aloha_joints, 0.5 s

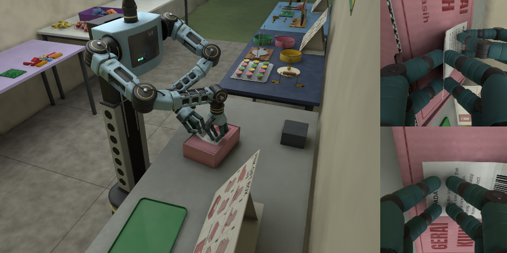R joints 62 9 -78 67 61 -85 -126, 508 -16 94, 1 0 -100, -100 -3 -1, 4, tips 19 -10 131, 19 10 131, -19 10 131, -19 -10 131. L joints 67 8 -120 106 5 -93 -60, 425 -19 101, 83 -1 -56, 56 -1 83, 0, tips 19 6 130, 19 -5 130, -19 -5 130, -19 6 131. Torso joints 768. Base. Camera 1048 -997 919, -47 68 -57, 83 56 -3
[1.162, 0.138, -2.091, 1.844, 0.083, -1.626, -1.056, 0.00, 0.019, 0.006, 0.130, 0.019, -0.005, 0.130, -0.019, -0.005, 0.130, -0.019, 0.006, 0.131, 1.083, 0.157, -1.363, 1.168, 1.069, -1.485, -2.192, 0.04, 0.019, -0.010, 0.131, 0.019, 0.010, 0.131, -0.019, 0.010, 0.131, -0.019, -0.010, 0.131, 0.768, 0.000, 0.000, 0.000]

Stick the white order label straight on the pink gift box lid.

[1.165, 0.140, -2.087, 1.845, 0.088, -1.623, -1.061, 0.00, 0.018, -0.001, 0.126, 0.019, 0.007, 0.124, -0.019, 0.008, 0.123, -0.019, -0.009, 0.123, 1.075, 0.146, -1.366, 1.137, 1.072, -1.470, -2.209, 0.05, 0.019, -0.010, 0.131, 0.019, 0.010, 0.131, -0.019, 0.010, 0.131, -0.019, -0.011, 0.131, 0.767, 0.000, 0.000, 0.000]
